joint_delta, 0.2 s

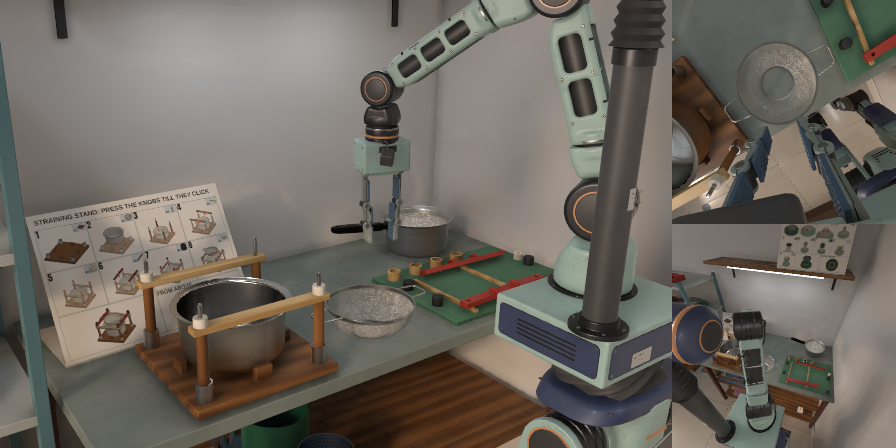R joints -25 11 3 115 -1 55 45, 389 187 1089, 0 -1 -100, -28 -96 1, 39. Torso joints 425. Base. Camera -662 1036 1551, 78 -55 -32, -57 -82 1

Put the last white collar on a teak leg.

R546500476526494476428500
